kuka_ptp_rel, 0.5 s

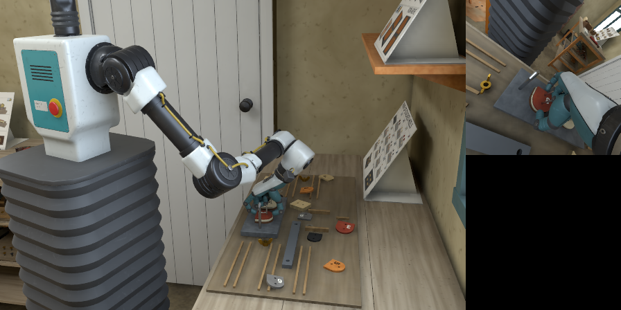R joints 10 35 85 70 -108 -105, 341 -362 843, 0 0 -100, -33 94 0, 31, tips 16 16 108, 16 79 109, 6 45 62, -10 42 56, -22 42 51. Torso joints 440. Base. Camera -781 -1001 1486, 79 52 -32, 54 -84 -4

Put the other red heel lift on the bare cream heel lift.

PTP_REL {A1 -0.30, A2 1.06, A3 1.74, A4 1.54, A5 -0.39, A6 1.52}
GRIP(32.9)
SET_middle({middle_x 0.0, middle_y 0.3, middle_z 1.9})
SET_ring({ring_x -0.4, ring_y -0.2, ring_z 1.7})
